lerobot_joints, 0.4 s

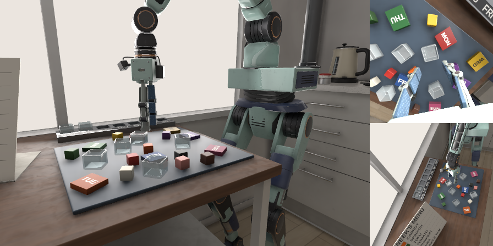R joints 0 41 -14 107 16 35 26, 498 -90 83, -1 0 -100, -77 -64 0, 62. Torso joints 370. Base. Camera 868 475 235, -66 -72 -23, -74 68 0
{"j1.pos": 0.0, "j2.pos": 41.1, "j3.pos": -13.9, "j4.pos": 106.6, "j5.pos": 16.2, "j6.pos": 34.5, "j7.pos": 26.1, "grip.pos": 45, "t1.pos": 369.9, "forward.pos": 0.0, "left.pos": 0.0, "turn_left.pos": 0.0}

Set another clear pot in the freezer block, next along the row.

{"j1.pos": 1.3, "j2.pos": 42.1, "j3.pos": -14.0, "j4.pos": 104.4, "j5.pos": 16.2, "j6.pos": 35.9, "j7.pos": 25.5, "grip.pos": 45, "t1.pos": 369.9, "forward.pos": -0.1, "left.pos": 0.0, "turn_left.pos": 0.0}
